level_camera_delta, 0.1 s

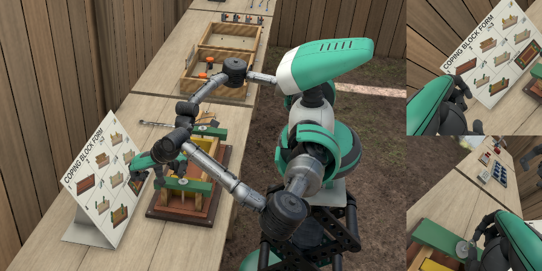R -46 983 1207, 0 100 0, -26 0 -97, 5, tips 17 32 107, 19 59 108, 6 45 62, -10 43 56, -22 42 51. L -141 873 1030, 0 100 0, 90 0 -44, 25, tips 16 -19 106, 17 -75 108, 6 -43 74, -9 -40 66, -21 -39 59. Base. Camera 1148, 1 56 83, 100 -3 0

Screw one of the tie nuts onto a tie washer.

R498510501500500500495t500506497i501492496m500499501r500500500l500500500 L500500500t500500500m500500500r500500500l500500500 B500500500
